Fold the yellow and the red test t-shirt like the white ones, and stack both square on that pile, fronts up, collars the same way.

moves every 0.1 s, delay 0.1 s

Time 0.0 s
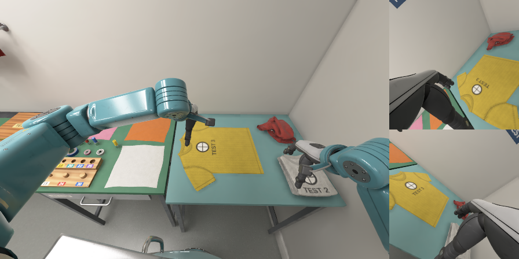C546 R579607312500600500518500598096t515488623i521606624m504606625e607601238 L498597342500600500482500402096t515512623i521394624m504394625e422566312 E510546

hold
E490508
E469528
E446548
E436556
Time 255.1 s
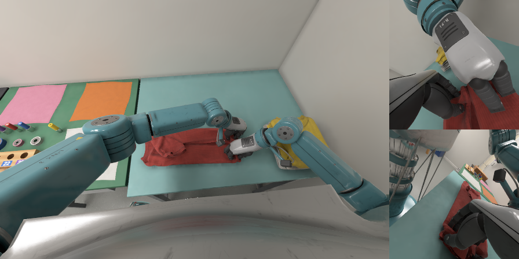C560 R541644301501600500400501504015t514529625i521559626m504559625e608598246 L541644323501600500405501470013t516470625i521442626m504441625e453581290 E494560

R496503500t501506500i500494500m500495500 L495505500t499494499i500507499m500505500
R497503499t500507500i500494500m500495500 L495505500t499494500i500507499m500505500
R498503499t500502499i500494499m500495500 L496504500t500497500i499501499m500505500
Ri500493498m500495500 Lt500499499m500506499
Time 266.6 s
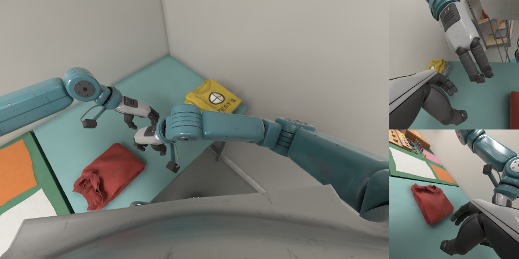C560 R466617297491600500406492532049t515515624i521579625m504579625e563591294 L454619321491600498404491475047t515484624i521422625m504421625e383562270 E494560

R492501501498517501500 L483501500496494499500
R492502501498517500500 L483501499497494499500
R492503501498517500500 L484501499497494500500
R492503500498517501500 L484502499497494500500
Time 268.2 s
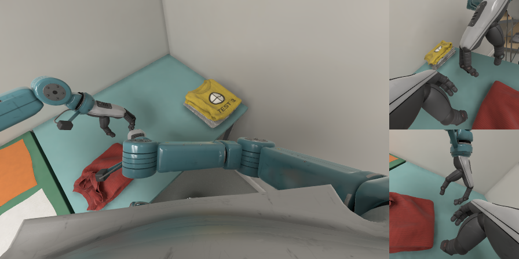C560 R454623297483598495473501596049t515515624i521578625m504579625e539596284 L434622317496597478416485449048t515484624i521422625m504421625e376559259 E494560

R493508499495517502500e486494500 L492507496498496500500
R493510499496517501500e485494499 L492509495499497500500
R492512498496516501500e485494498 L493512494
R493519497497513501500e488496497 L494519492500499500500
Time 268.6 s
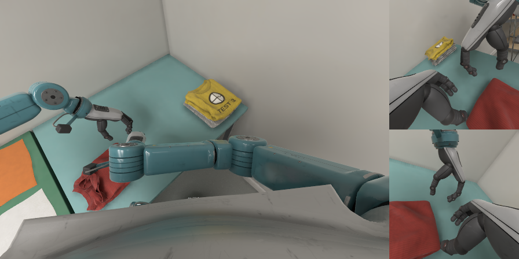C560 R451626297479597493497507600049t515515624i521578625m504579625e533594284 L431625316497597475418484445048t515484624i521422625m504421625e374560257 E494560

R493524497498511501500e491500493 L495525492
R495522498498508501500e493503492 L496524494
R497516498499505501500e496501496 L498518496
R498509499e498499500 L499510498
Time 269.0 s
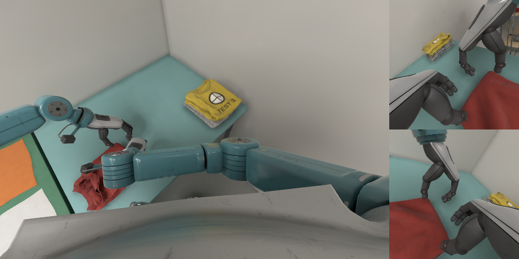C560 R448634296476597493514510599049t515515624i521578625m504579625e529593282 L428634313498597475419484444048t515484624i521422625m504421625e374562255 E494560

R499503500500500500500
hold
hold
R500501500 L500501500
R500506500 L500506499
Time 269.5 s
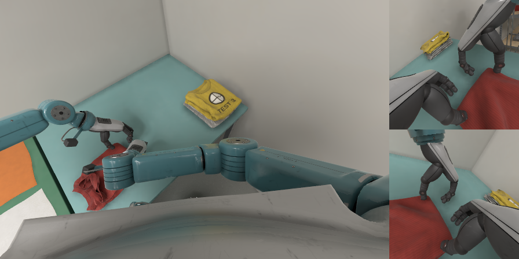C560 R448637295476597493515511598049t515515624i521578625m504579625e528593282 L428637312498597475419484444048t515484624i521422625m504421625e375563255 E494560

R499511500 L500511498
R499513500 L500514497
R499513500 L500514498
R499509501 L500510498
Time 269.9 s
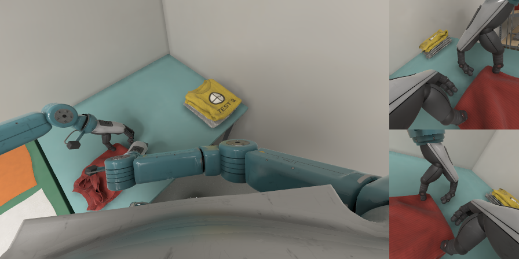C560 R448640296476597493515511598049t515515624i521578625m504579625e528594280 L428641312498597475419484444048t515484624i521422625m504421625e375564254 E494560

R499505500 L500506499
L499504499
R499502500
L499503499
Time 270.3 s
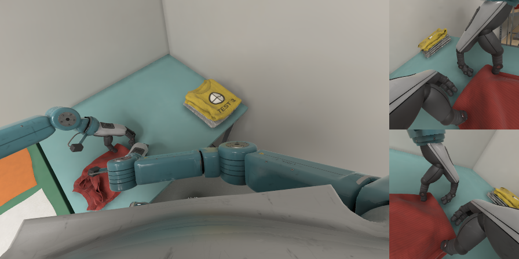C560 R447643296476597493515511598049t515515624i521578625m504579625e528594280 L428643311498597476419484444047t515485624i521422625m504423624e375565255 E494560

R500503500
hold
R500502500t500501500 L499502499m499498502
hold
hold
Lm500497501
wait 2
R499502499t500505500i500495500m500496501 L498503499t500495500i500505500m500504501
R499502498 L498503498
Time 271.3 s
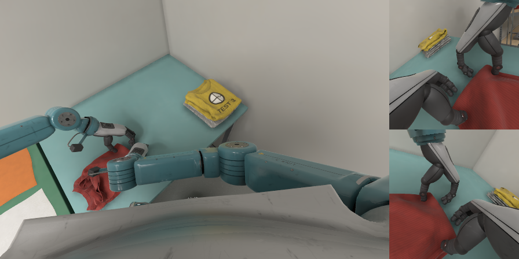C560 R447643296476597493515510598048t515515624i521578625m504578625e528594280 L428643311498597476419485444048t515485624i521422625m504423625e375565254 E494560

R499502497i500495500m500496500 L497503497i500505500m500505500
R499502497t500504500i500495500m500495500 L496502496t500496500i500505500m500505500
R498502497t500504500i500495500m500495500 L497502496t500496500i500505500m500505500
Rt500504500i500495500m500496500 L497501497t500496500i500505500m500504500
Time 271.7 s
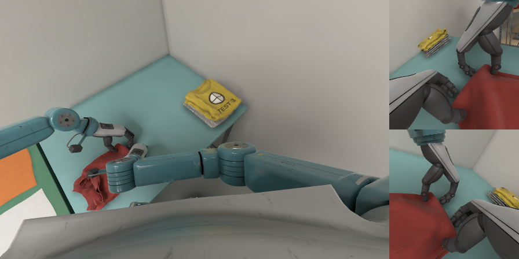C560 R447643295476597493515511598038t515520624i521572625m504573625e527594279 L428643311498597476419484444037t515480624i521428625m504428625e375565254 E494560

R499501497t500504500i500495500m500496500 L497501497t500496500i500505500m500504500
R498501496t500504500i500495500m500496500 L497501497t500496500i500505500m500504500
R497501495t500505500i500495500m500496500 L498501497t500496500i500505500m500504500
R500500500500500500500t500505500i500495500m500496500 L500500500t500496500i500505500m500504500
